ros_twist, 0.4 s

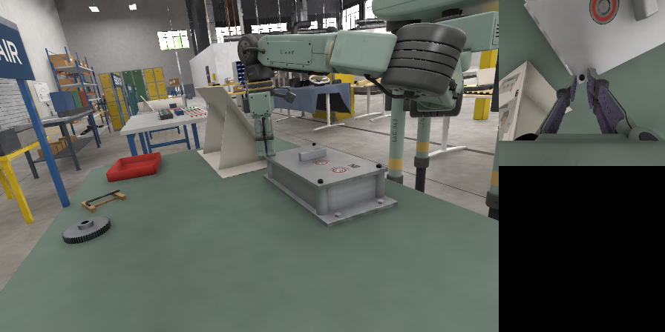R 578 -277 953, 0 0 -100, 78 62 0, 18. Base. Camera 1068 248 1139, -60 -74 -30, -75 65 -12

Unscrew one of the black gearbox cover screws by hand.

twist: {linear: {x: -0.003, y: -0.001, z: 0.000}, angular: {x: 0.00, y: 0.00, z: -0.59}}
gripper: {position: 0.000}
cmd_vel: {linear: {x: 0.000, y: 0.000}, angular: {z: 0.000}}
